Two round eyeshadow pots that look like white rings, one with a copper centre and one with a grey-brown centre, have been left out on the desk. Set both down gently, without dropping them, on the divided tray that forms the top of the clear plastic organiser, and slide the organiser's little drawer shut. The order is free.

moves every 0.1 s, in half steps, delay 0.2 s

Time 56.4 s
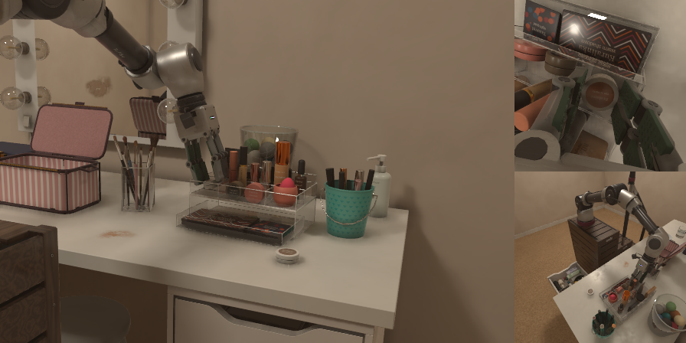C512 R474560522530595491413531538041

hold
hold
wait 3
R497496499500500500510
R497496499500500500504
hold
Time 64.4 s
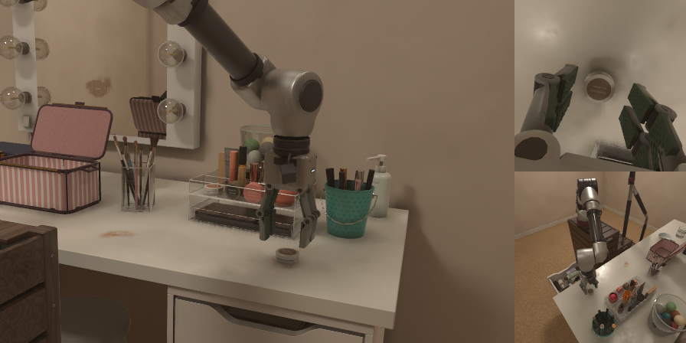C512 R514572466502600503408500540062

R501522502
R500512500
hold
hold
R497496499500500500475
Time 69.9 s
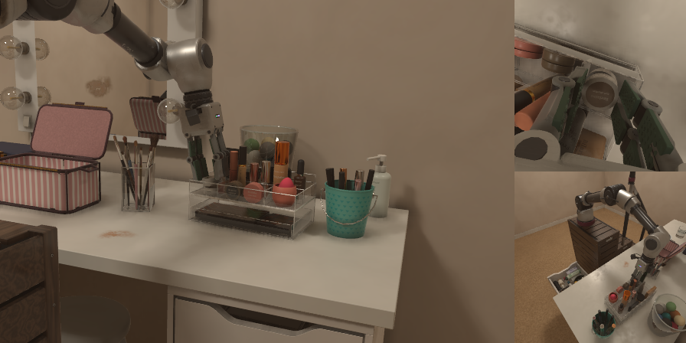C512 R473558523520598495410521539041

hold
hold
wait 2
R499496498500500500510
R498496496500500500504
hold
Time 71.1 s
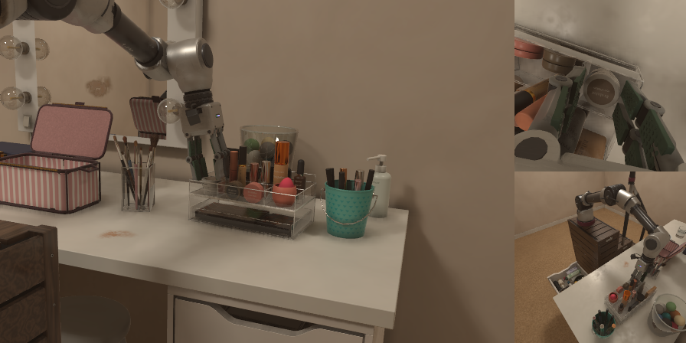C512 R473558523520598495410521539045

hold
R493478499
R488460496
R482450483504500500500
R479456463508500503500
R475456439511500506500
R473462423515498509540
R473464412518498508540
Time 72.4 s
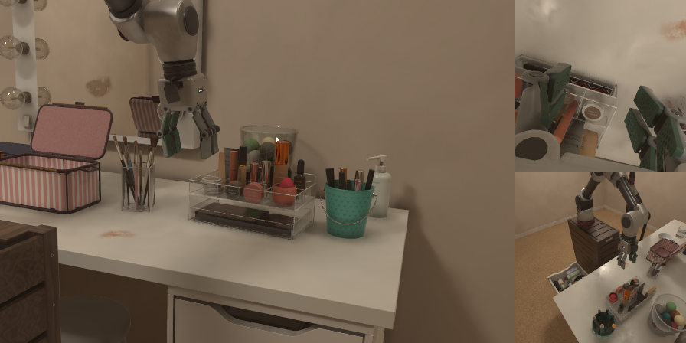C512 R465542498513598513409506541085

R494490479
R497494493500500500500
hold
hold
hold
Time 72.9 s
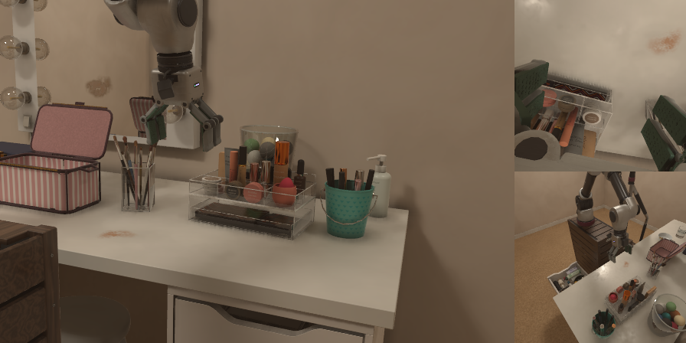C512 R464539489509598519409500541112

hold
hold
hold
hold
hold
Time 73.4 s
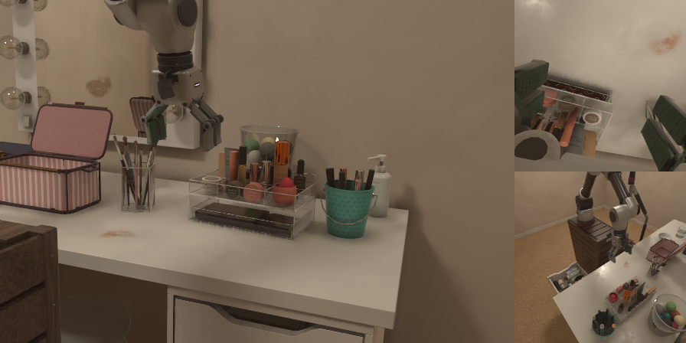C512 R464538489509598519409500540112

hold
hold
hold
hold
hold
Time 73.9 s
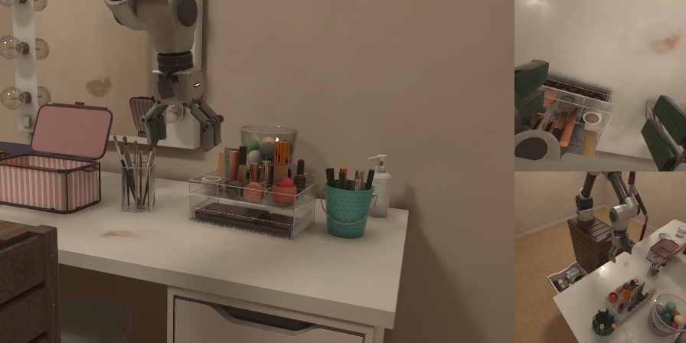C512 R464538489509598519409500540112

done
